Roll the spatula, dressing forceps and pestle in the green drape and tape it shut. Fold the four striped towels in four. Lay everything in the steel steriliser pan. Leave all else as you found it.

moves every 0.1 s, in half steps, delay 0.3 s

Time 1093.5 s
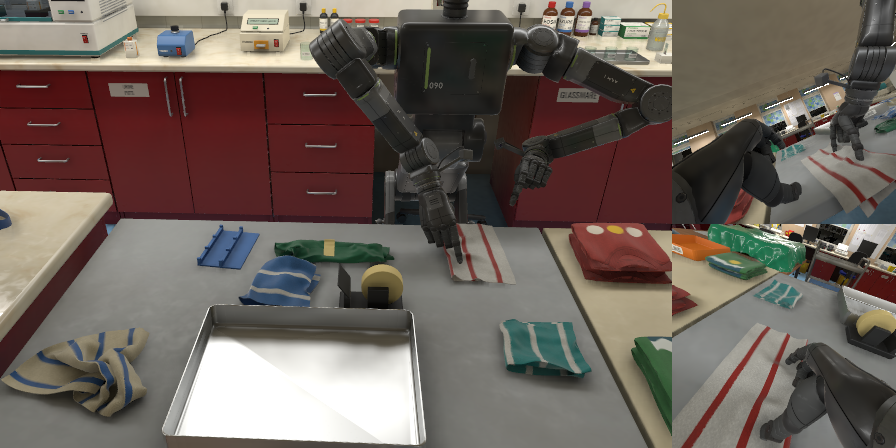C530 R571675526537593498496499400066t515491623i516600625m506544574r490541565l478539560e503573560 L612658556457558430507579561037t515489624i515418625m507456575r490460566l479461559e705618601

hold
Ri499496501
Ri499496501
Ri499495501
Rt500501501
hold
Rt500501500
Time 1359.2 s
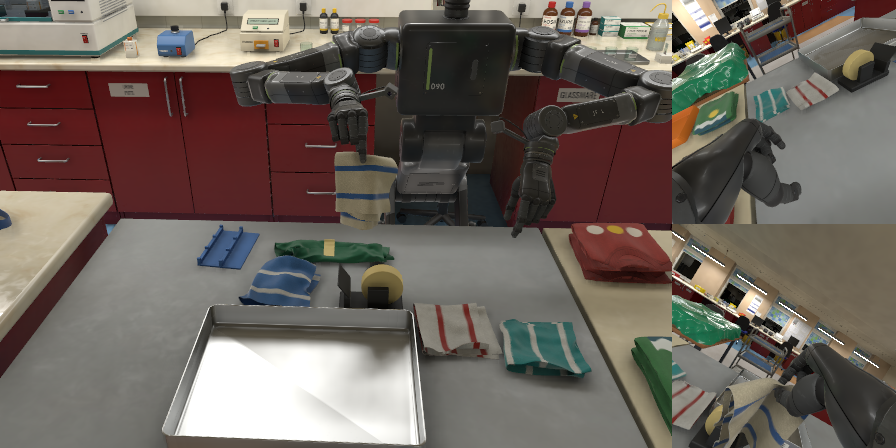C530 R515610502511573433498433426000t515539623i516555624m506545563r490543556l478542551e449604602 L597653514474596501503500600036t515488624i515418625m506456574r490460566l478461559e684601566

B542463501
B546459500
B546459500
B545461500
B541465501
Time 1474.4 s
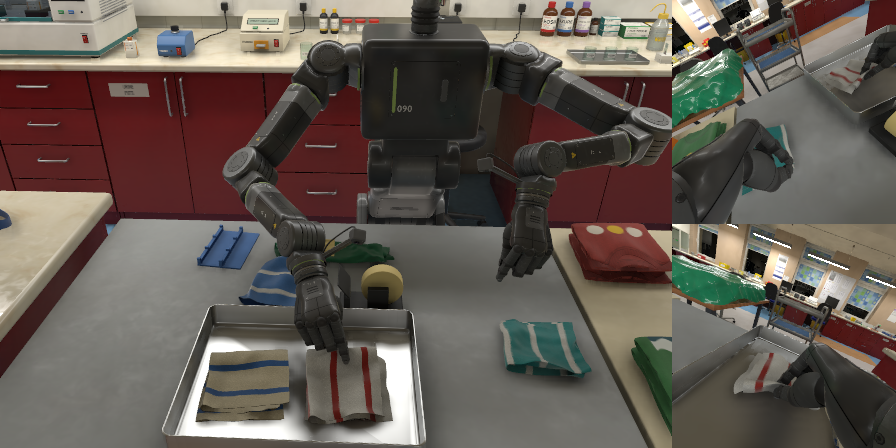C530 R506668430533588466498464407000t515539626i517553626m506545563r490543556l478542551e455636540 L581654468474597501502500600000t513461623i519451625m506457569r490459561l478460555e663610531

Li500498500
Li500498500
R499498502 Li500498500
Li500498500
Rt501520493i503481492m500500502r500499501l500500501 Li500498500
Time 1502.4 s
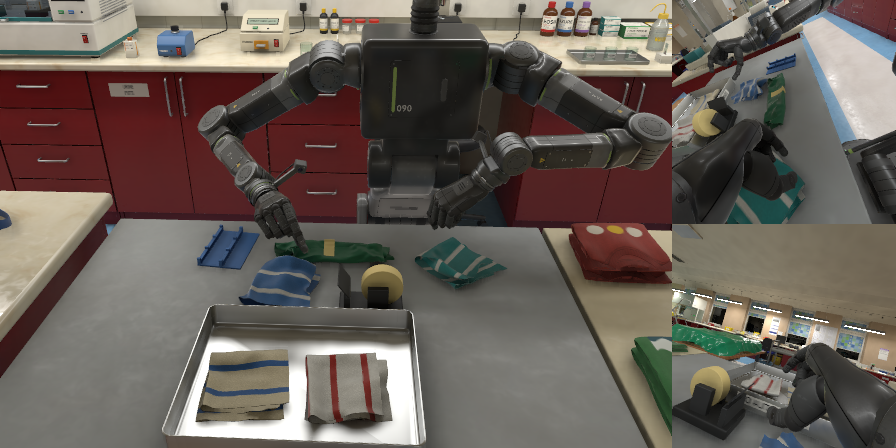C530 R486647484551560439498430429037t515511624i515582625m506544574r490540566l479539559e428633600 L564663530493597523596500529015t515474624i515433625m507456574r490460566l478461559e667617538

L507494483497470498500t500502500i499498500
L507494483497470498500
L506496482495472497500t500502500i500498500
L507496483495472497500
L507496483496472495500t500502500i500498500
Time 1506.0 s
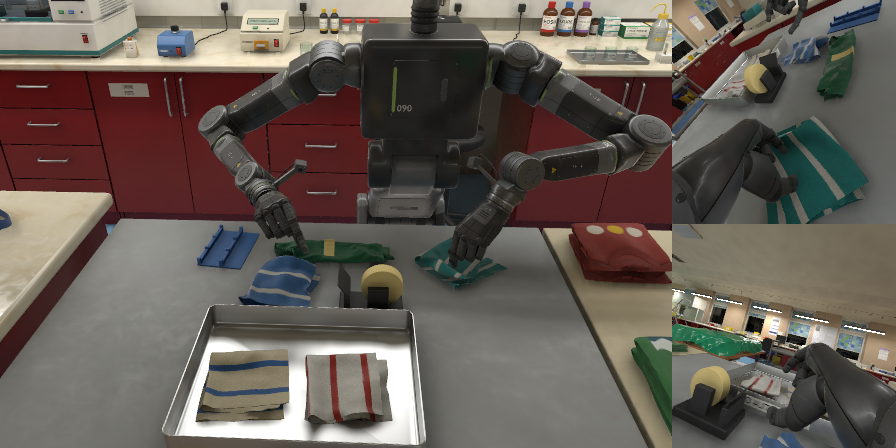C530 R486647484551560439498430429037t515511624i515582625m506544574r490540566l479539559e428633600 L571672507492599511576499565021t515478624i516428625m506456574r490460566l478461559e668619540

L479500481
L480500482
L482500483
L485502487
L488500489497500501500
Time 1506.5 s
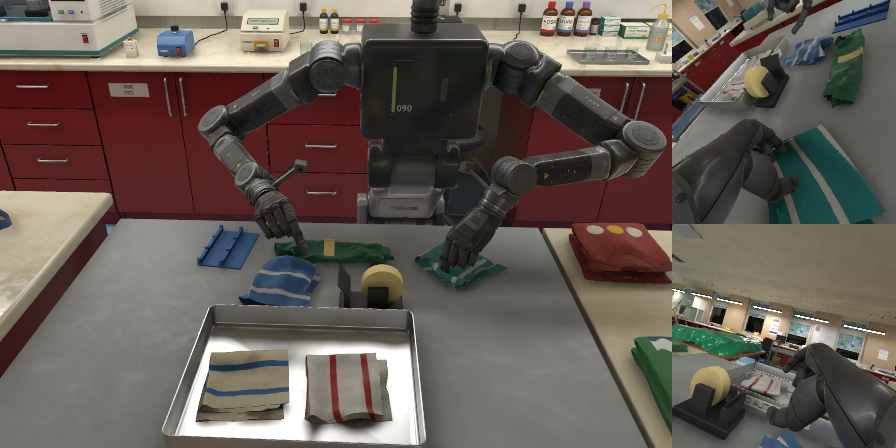C530 R486647484551560439498430429037t515511624i515582625m506544574r490540566l479539559e428633600 L566672503491599512576499565021t515478624i516428625m506456574r490460566l478461559e664621537

L492500493
L496498495
hold
hold
L502500501
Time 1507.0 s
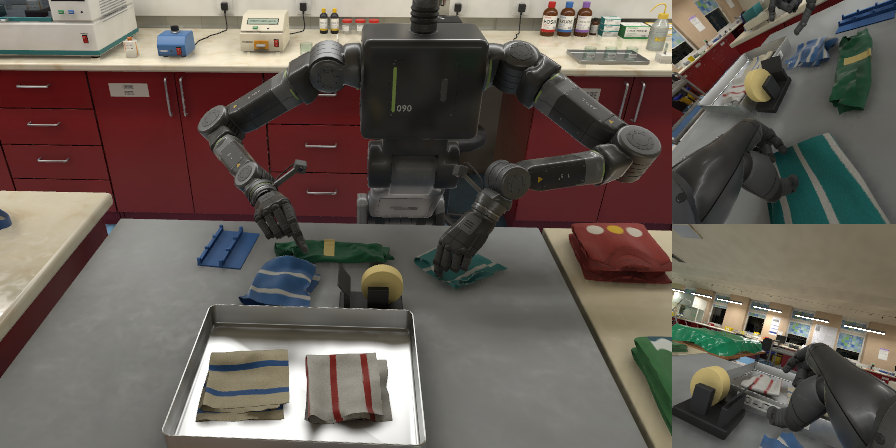C530 R486647484551560439498430429037t515511624i515582625m506544574r490540566l479539559e428633600 L562673499491599511576500565021t515478624i516428625m506456574r490460566l478461559e660622534

hold
L502496501
L500492500502500501500e501488494
L499484497503502502500e501486494
L499480497503502502500e501488494
L501478498502502504500e504490498
L502482501504502505500
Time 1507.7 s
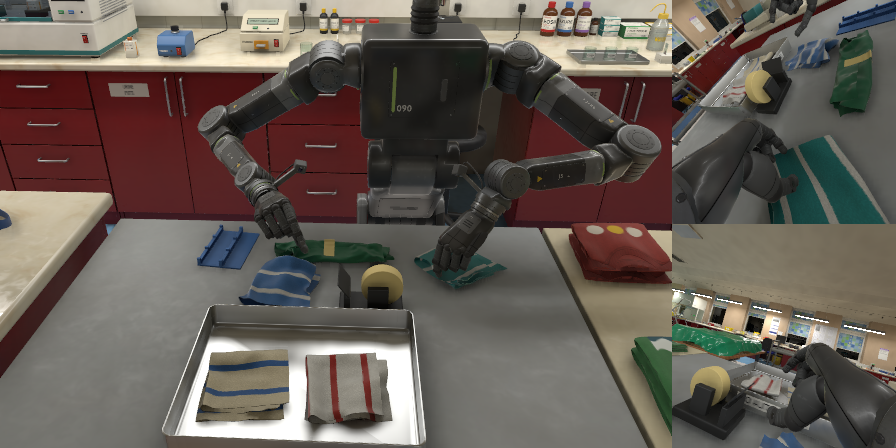C530 R486647484551560439498430429037t515511624i515582625m506544574r490540566l479539559e428633600 L562672499491599511576500565021t515478624i516428625m506456574r490460566l478461559e660622533

L506484506504504505500
L512488516505506503500
L517492523505506503500
L521494528504506505500
L521496528504504505500
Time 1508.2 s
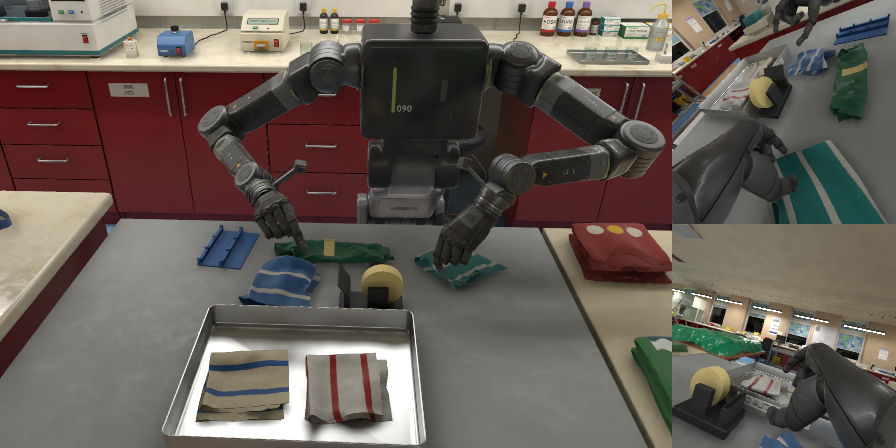C530 R486647484551560439498430429037t515511624i515582625m506544574r490540566l479539559e428633600 L562668500488598514578500563021t515478624i516428625m506456574r490460566l478461559e661619533

L519498527503504502500
L516504525503504502500
L513512521503504502500
L512516519503504502500
L510518515503504502500
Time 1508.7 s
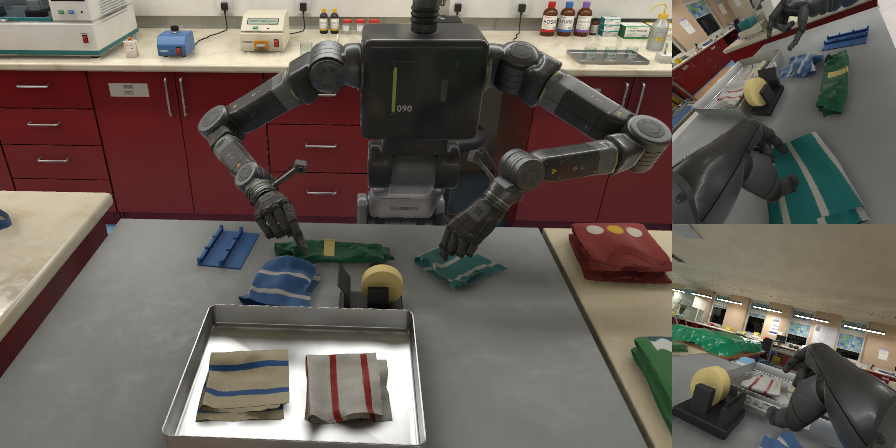C530 R486647484551560439498430429037t515511624i515582625m506544574r490540566l479539559e428633600 L566667506487597518580500560021t515478624i516428625m506456574r490460566l478461559e666617537

L507516511
L505514507502502501500
L504508505
L502504504
hold
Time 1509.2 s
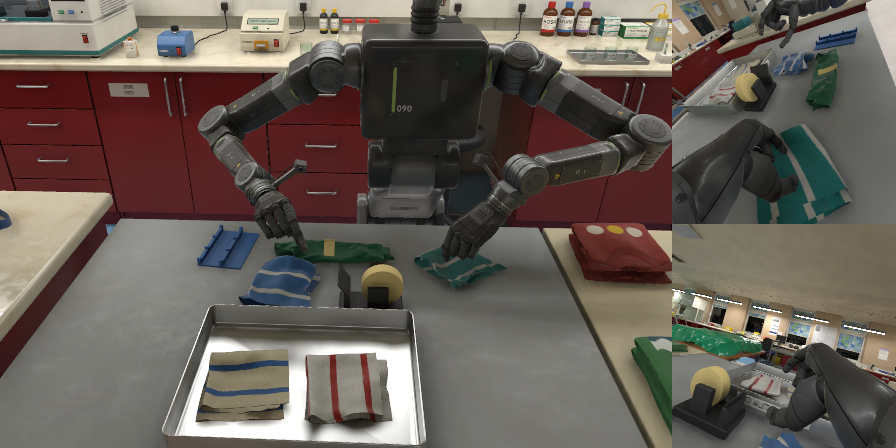C530 R486647484551560439498430429037t515511624i515582625m506544574r490540566l479539559e428633600 L568671510486597521582500558021t515478624i516428625m506456574r490460566l478461559e669618541

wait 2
L501502498
L501508498
L501512498501500503500
L500510500
hold
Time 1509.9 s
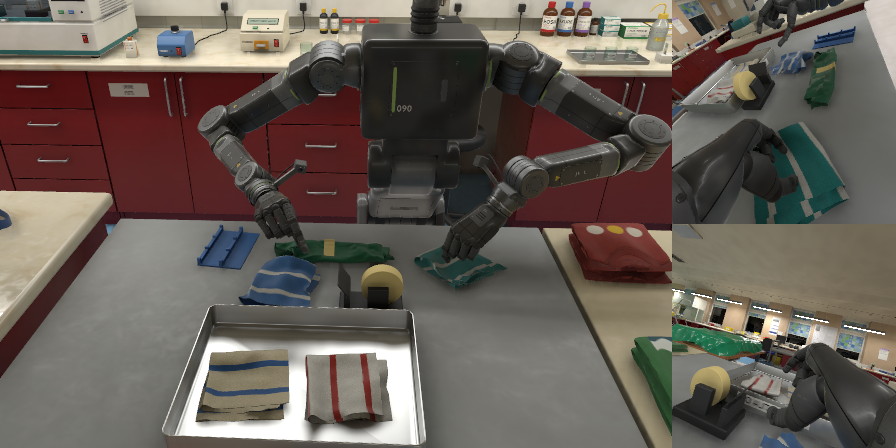C530 R486647484551560439498430429037t515511624i515582625m506544574r490540566l479539559e428633600 L569672511486597521582500557021t515478624i516428625m506456574r490460566l478461559e669619541

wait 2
L503500499
L503502499
L503504499
L500504500
hold
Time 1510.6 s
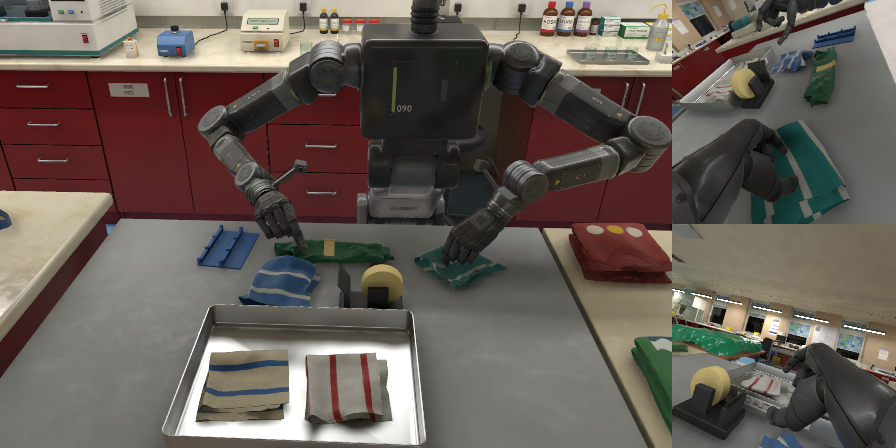C530 R486647484551560439498430429037t515511624i515582625m506544574r490540566l479539559e428633600 L569674511485596521582500557021t515478624i516428625m506456574r490460566l478461559e669620542

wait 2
L501502503500502500500
L500504504500504500500
L499504509500508500500
L498502511500510500500
L498502515500514500500i499500500
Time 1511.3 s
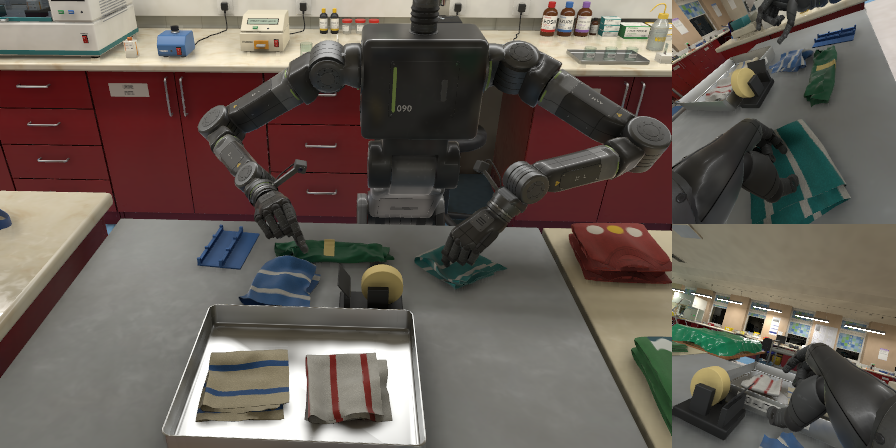C530 R486647484551560439498430429037t515511624i515582625m506544574r490540566l479539559e428633600 L569674511485596521582500557021t515478624i516428625m506456574r490460566l478461559e669620542

L496504519500518500500t500502501
L497504521500520500500
L496504523500520500500
L496504523500522500500
L496504523502522501500t500503500
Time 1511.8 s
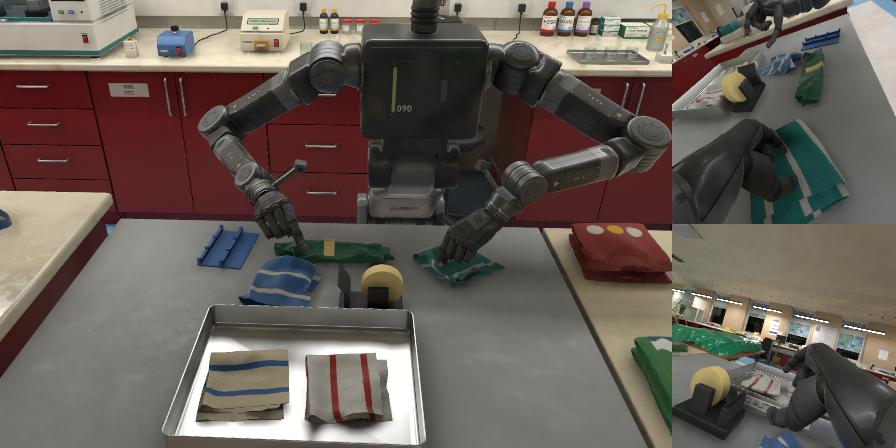C530 R486647484551560439498430429037t515511624i515582625m506544574r490540566l479539559e428633600 L568674514487597523587500549020t515477624i515428625m506456574r490460566l478461559e669620541

L496504523502520501500
L496504523500520500500
L497504521500520500500
L498504520500518500500
L498502515500514500500t501501500
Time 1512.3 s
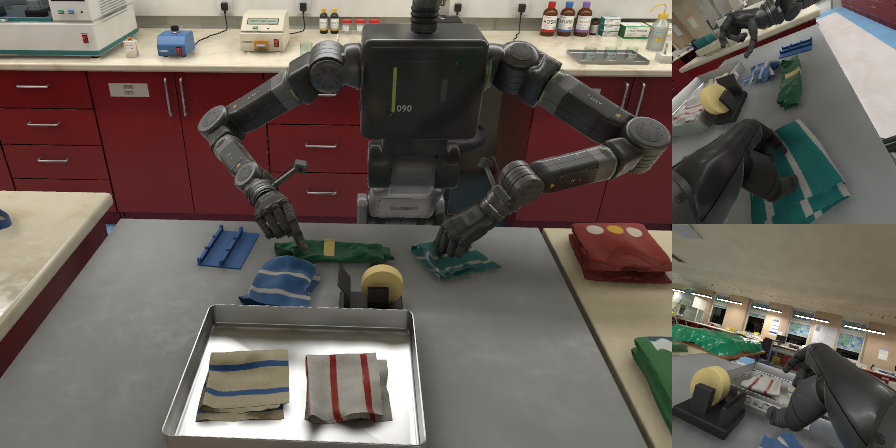C530 R486647484551560439498430429037t515511624i515582625m506544574r490540566l479539559e428633600 L567674519491597525594500533021t515478624i515428625m506456574r490460566l478461559e667619539

L500502512500510500500
L500504507502506501500
hold
L501502503500502500500
Lt501500501
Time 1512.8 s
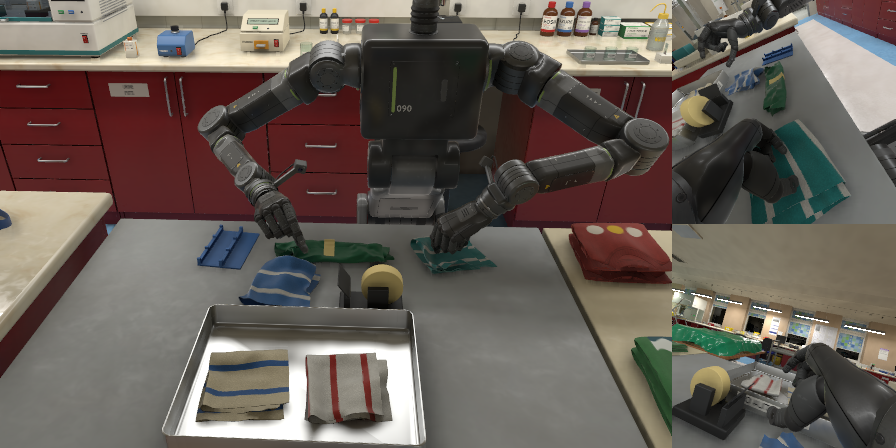C530 R486647484551560439498430429037t515511624i515582625m506544574r490540566l479539559e428633600 L566674523495597525598500520022t515479624i515428625m506456574r490460566l478461559e666620538

hold
hold
L500504504
L500504507502502501500
L499504513502504501500
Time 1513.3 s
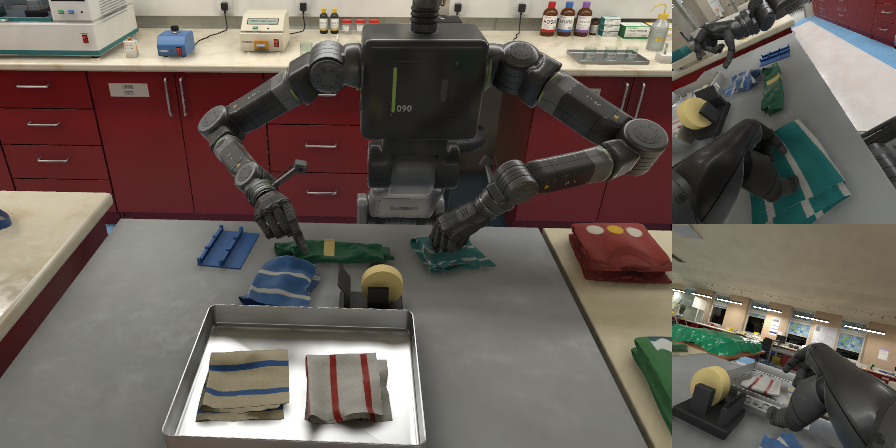C530 R486647484551560439498430429037t515511624i515582625m506544574r490540566l479539559e428633600 L566674523496597525598499519022t515479625i515428625m506456574r490460566l478461559e666620537

L500504516499506502500
L499504522499508502500t499500500i500500501
L499504525500510500500
L498504527502510501500
L498504527502510501500i500500499
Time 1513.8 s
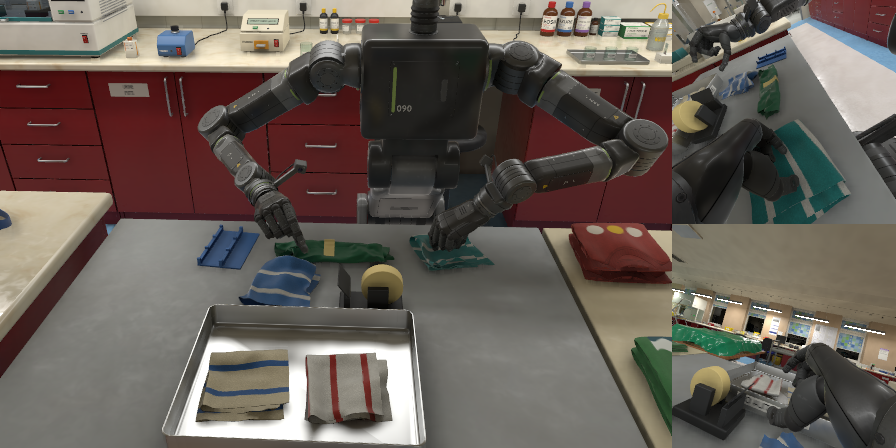C530 R486647484551560439498430429037t515511624i515582625m506544574r490540566l479539559e428633600 L565674525496597525599500516022t515479625i515428625m506456574r490460566l478461559e665620537

L498504527500510500500
L497504529500510500500t501500499i500500499
L497504529499510502500
L498502527501510503500
L498502527502508501500
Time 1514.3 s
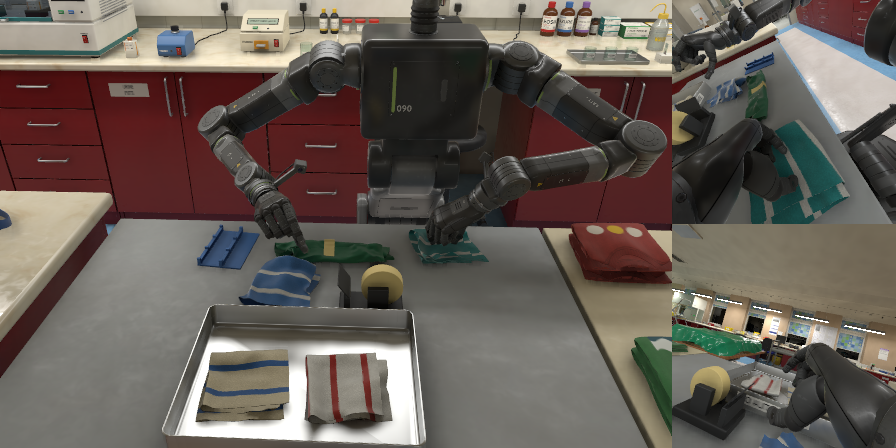C530 R486647484551560439498430429037t515511624i515582625m506544574r490540566l479539559e428633600 L565674531498597526600500507021t514478625i515428625m506456574r490460566l478461559e665621537

L498502527502506501500t501496500i500504500m501500499r500500499l500500499
L498502527t501491499i501508499m501500497r500500497l501500497
L498504527500502500500t501489498i501510498
L498502527500502500500t500493499i500506499m500500497r500500497l501499497
L498502527t500498500i500501500m500500497r500500497l501499497
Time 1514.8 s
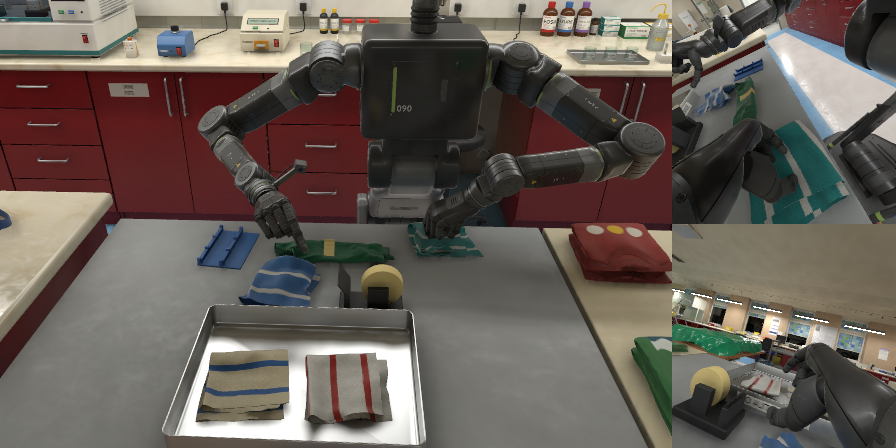C530 R486647484551560439498430429037t515511624i515582625m506544574r490540566l479539559e428633600 L564674537500597526600500501018t515476624i515430625m506456573r490460565l478461559e664622537

L498502527500502500500t500502501i500498501m500500497
L499502525m500500497r500499498l500499498
L499502522502502501500t500503501i499498501m500500499r500498499l500499500
L501504519502502501500m500500501r500499501l500500501
L501504514m500500502r500500502l500501502
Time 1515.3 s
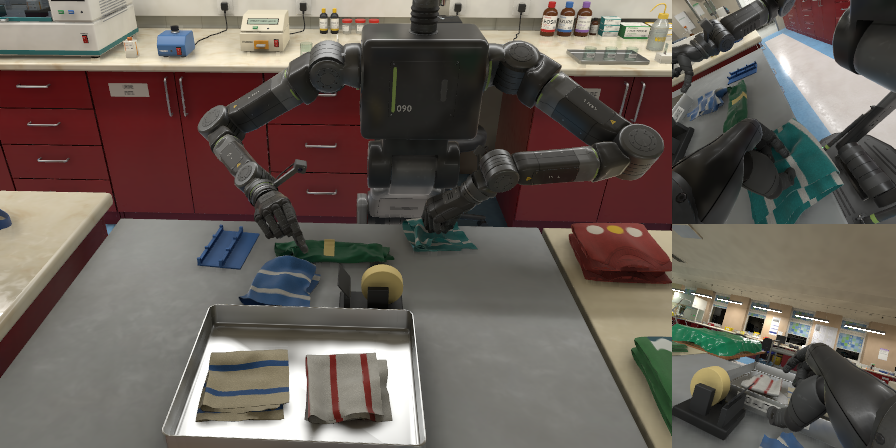C530 R486647484551560439498430429037t515511624i515582625m506544574r490540566l479539559e428633600 L563675544500597526600500499008t515468623i516436624m507456568r490460560l479460554e665623538

L500504512500502500500t500502501m500500503r500500503l500501502
L502504508l500500502
Lt500502501m500500502r500500502l500500502
hold
Lm499500502
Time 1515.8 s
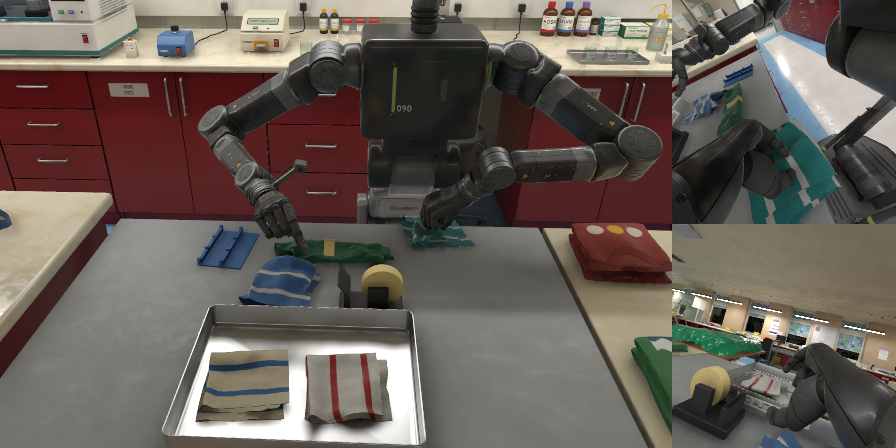C530 R486647484551560439498430429037t515511624i515582625m506544574r490540566l479539559e428633600 L563674547500597526600500498009t515470623i515435625m507456570r490459563l479460556e664624539

Lr500500501
hold
L502504504500504500500l501500501
L502504504500506500500t500503501i500499500
L502504504500506500500t500506501i500497500m500500501r500500501
L502504504500506500500t500508501i500494500m500500502l500500501
L502504504500506500500t500510501i500493501r500501501
L503504502500506500500t500509501
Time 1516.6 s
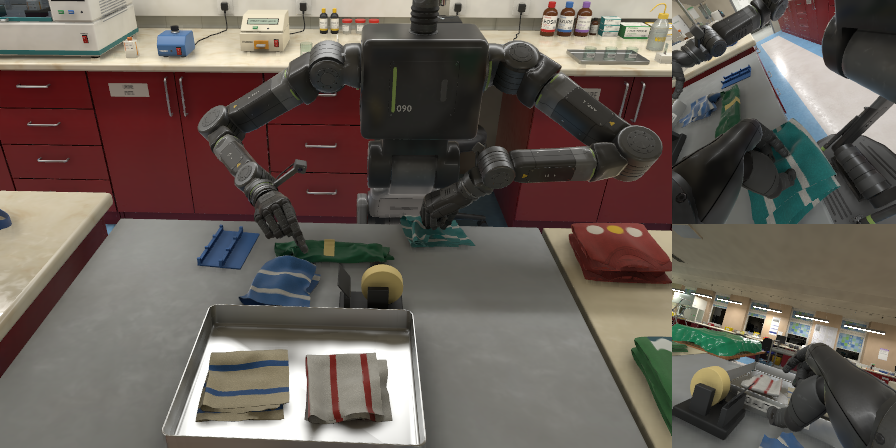C530 R486647484551560439498430429037t515511624i515582625m506544574r490540566l479539559e428633600 L563674548501597526600500496009t515470624i515434625m506456572r490459565l479460558e664624538

L503504502500506500500t499510500i499495500
Lt499510501
Lt499510501
L503504499500502500500i499497500
Lt498508500
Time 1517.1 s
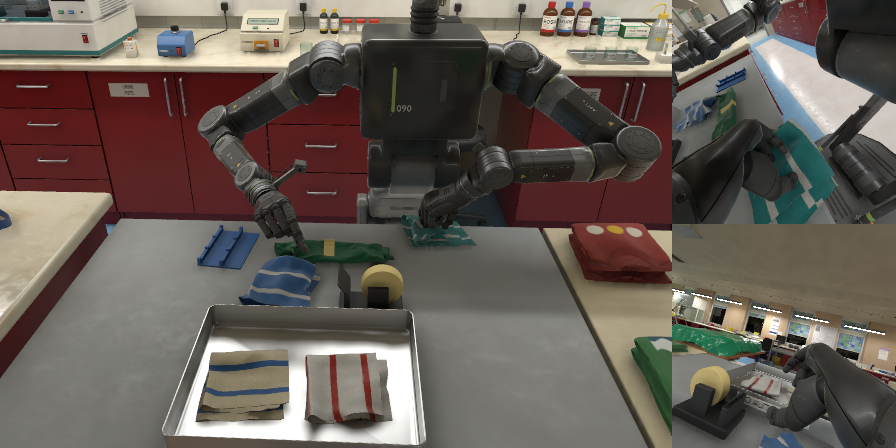C530 R486647484551560439498430429037t515511624i515582625m506544574r490540566l479539559e428633600 L563674548502597525600500491020t516477624i515427625m506456574r490460566l479461559e663624537

Lt498507500
Lt499498500i500502500
Lt500492499i501507499m500500498r500499498l500500498
Lt500488498i502511498m500500497r500500497
L503504499t500489498m500500497l501500497
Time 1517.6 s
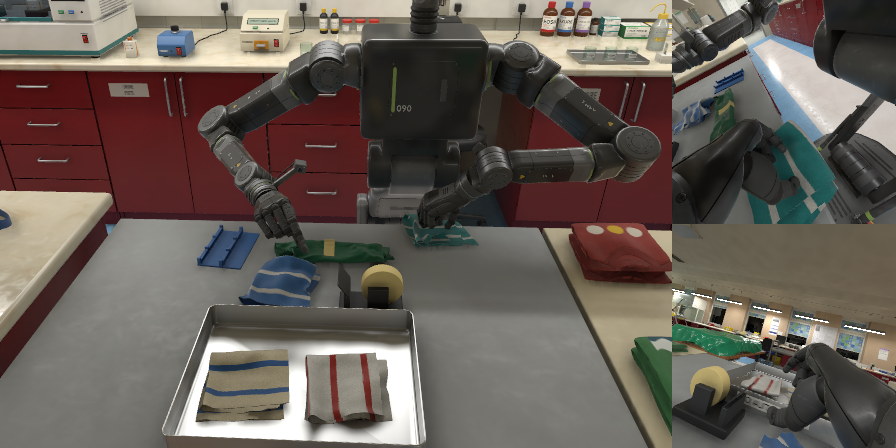C530 R486647484551560439498430429037t515511624i515582625m506544574r490540566l479539559e428633600 L563674549503597525599500490025t516481624i515425625m506456574r490460566l479460559e663624537

Lt499494500i500505500m500500497r500500497
Lt499499501i499500501m500500497r500500497l501500498
Li499499501m500500497l500500498
Lm500500497r499499498
L501494498t499501501m500500499l500499499
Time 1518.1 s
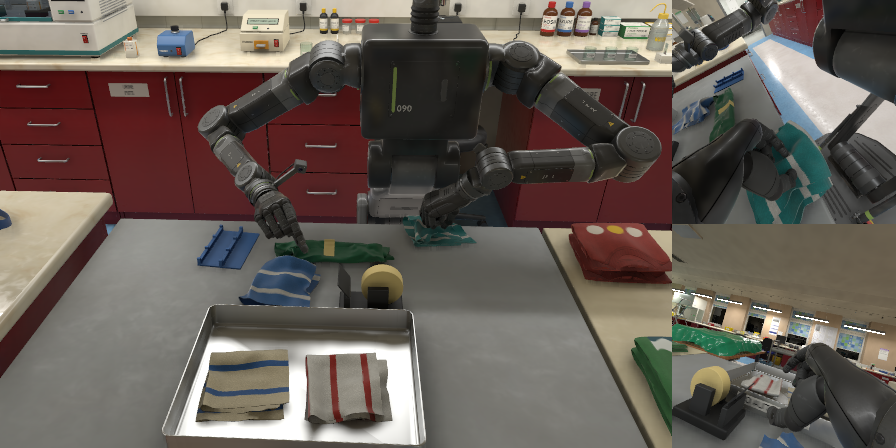C530 R486647484551560439498430429037t515511624i515582625m506544574r490540566l479539559e428633600 L563675549503597525599500490010t517471623i516435624m506457570r491460562l479460556e663624537

L501484498i500498501m500500501r500499501l500500501
L501474498502500501500m500500503r500500502l500500502
L502468497t499503500i499498500m500500503r500500503
L505468496t499506500i499496500l500500502
L508472491502496501500t499508500i499494500m500500502r500500502
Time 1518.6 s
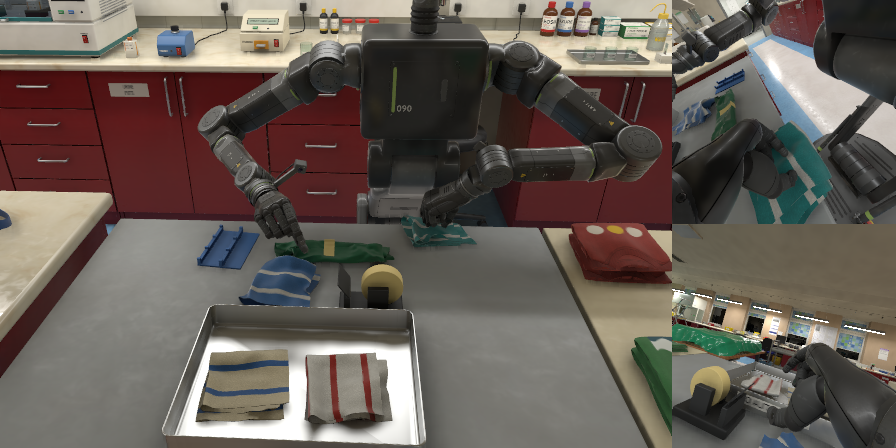C530 R486647484551560439498430429037t515511624i515582625m506544574r490540566l479539559e428633600 L563672548502597526599500490012t516472624i516433625m506457568r490459561l479460555e663623537

L511474485502490504500t500504500i500497500m500500502r500500502l500500502
L517472478502484508500t500504500i500496500m500500502r500500502
L521466471503480511500t500503500i500497500m500500502r500500502
L527464465505476512500m500500502l500500501
L527466460505472512500t500503500i500498500
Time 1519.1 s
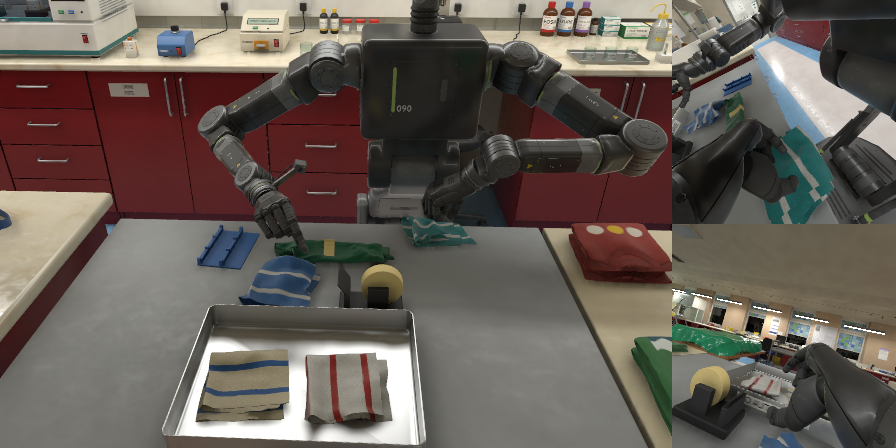C530 R486647484551560439498430429037t515511624i515582625m506544574r490540566l479539559e428633600 L565665546498596527600503495022t515479624i515427625m506457572r490459565l478460558e667619539

L527474460504470514500l501501501
L527480460503470515500t500503500i500498500
L525484461503470515500
L525488461503468515500t500502500i500498500
L524490463501468514500
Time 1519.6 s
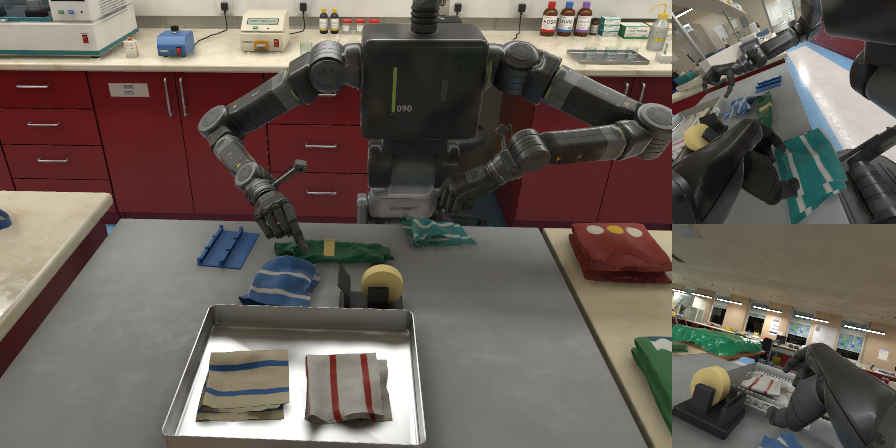C530 R486647484551560439498430429037t515511624i515582625m506544574r490540566l479539559e428633600 L570658538483595528598513516028t515483624i515424625m506457574r490459566l479461560e675614547

L522494466502470513500i500498500
L517494471502476513500
L513498477501480510500t500501500
L510498483500484507500
L506500490501490505500
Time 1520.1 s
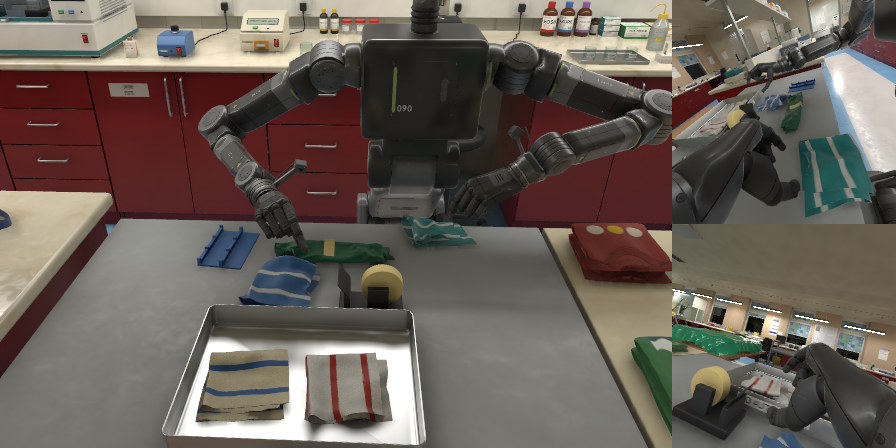C530 R486647484551560439498430429037t515511624i515582625m506544574r490540566l479539559e428633600 L575655529465591523588523541031t514485624i515421625m506457574r490459566l479461560e683610559

Lt501501500
L502500497500498500500
L501498498
hold
hold
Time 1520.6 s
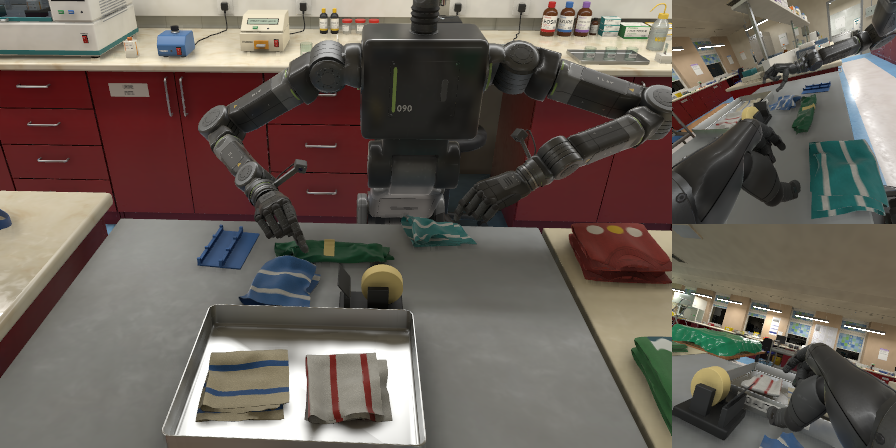C530 R486647484551560439498430429037t515511624i515582625m506544574r490540566l479539559e428633600 L577655525459589520583527549032t515486624i515421625m506457574r490459566l479461560e685609563

hold
hold
hold
L499500497
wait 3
B498500500
L500500500 B489502500
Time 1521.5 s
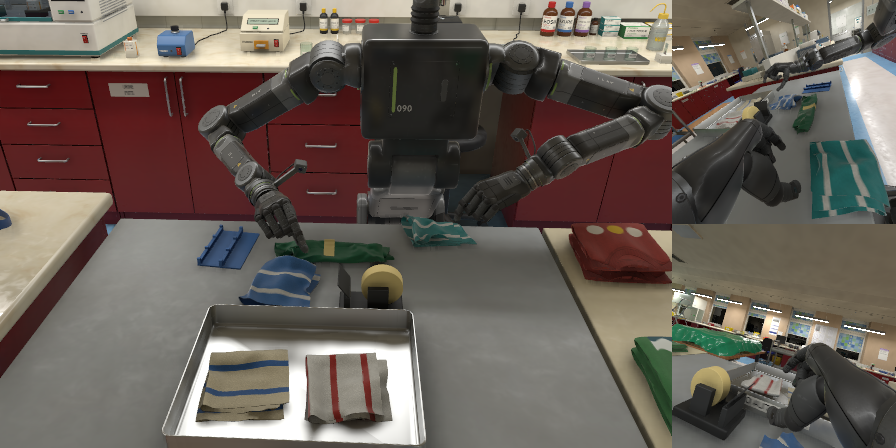C530 R486647484551560439498430429037t515511624i515582625m506544574r490540566l479539559e428633600 L577655525459589519583527549033t515486624i515421625m506457574r490459566l479461560e685609563

B476504501
B464506501
B453507501
B446509501
B445509501
B448508501
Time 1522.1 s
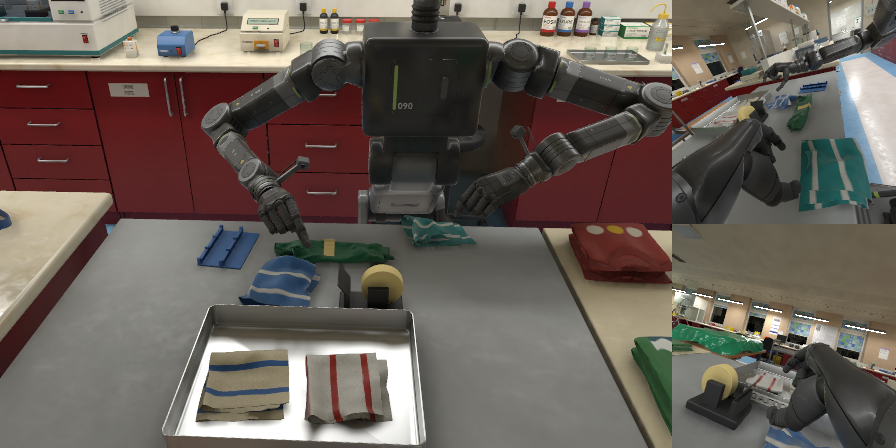C530 R488647492551561439498430429037t515511624i515582625m506544574r490540566l479539559e430633609 L578656533459589520583527550033t515486624i515421625m506457574r490459566l479461560e687609572

B455507501
B464506501
B476504501
hold
hold
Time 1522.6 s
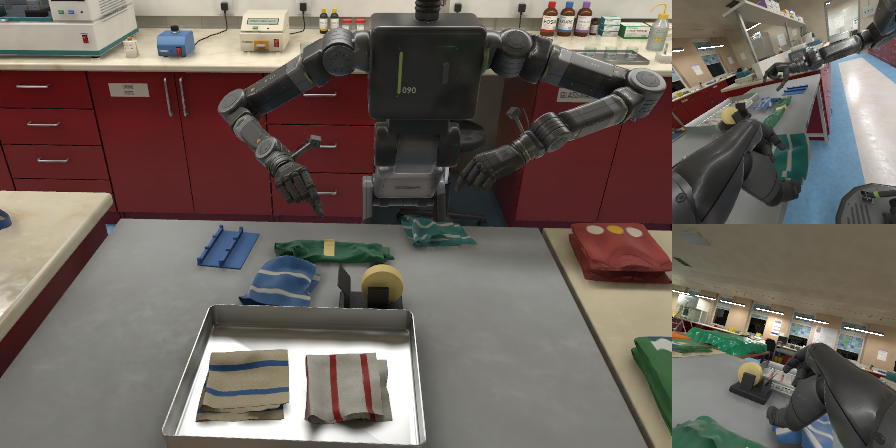C530 R494646521551560439499429429037t515511624i515582625m506544574r490540566l479539559e435633636 L584655563459589519582527550033t515486624i515421625m506457574r490459566l479461560e691609600

hold
hold
hold
hold
hold
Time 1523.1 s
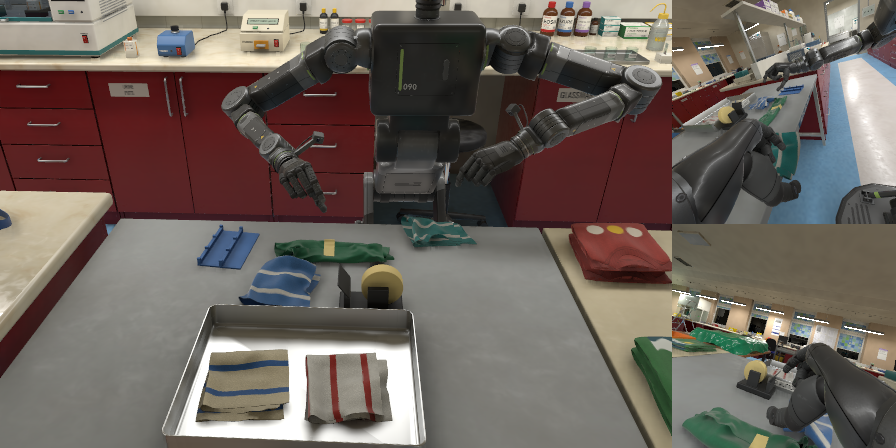C530 R495647525552561439499430429037t515511624i515582625m506544574r490540566l479539559e436633642 L585656567459589519582527550033t515486624i515421625m506457574r490459566l479461560e692609606

hold
hold
R505500503 L500500500499498502500
R510498510498500499500 L501500503498496503500i500499500
R514500520497500501500 L501502505496492507500
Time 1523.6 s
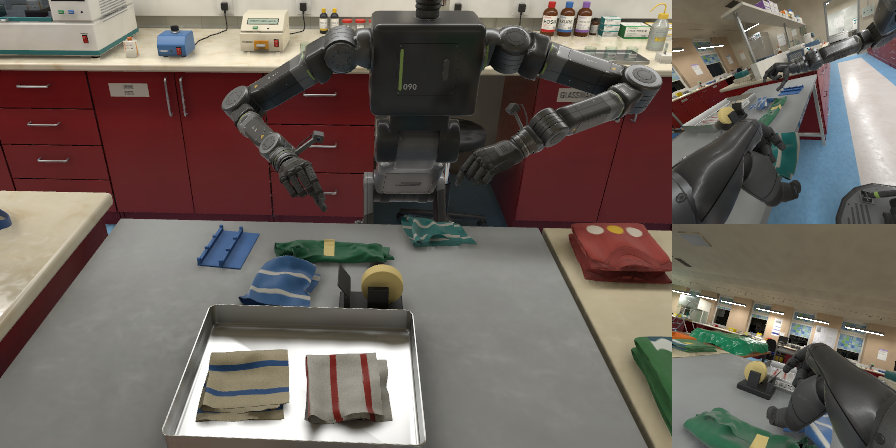C530 R495647526552560439499430429037t515511624i515582625m506544574r490540566l479539559e436633642 L585655568459589519582527550033t515486624i515421625m506457574r490459566l479461560e693609606

R520500525496500500500t500499500i500501500 L503504506495488509500t500501500
R528502532495500501500 L505508507493486512500
R530502536493500500500 L504508509492484514500t500501500i500499500
R534504538493500500500 L504510509490482513500
R534506538494500499500t500499500 L502508508490482513500t500501500i500499500
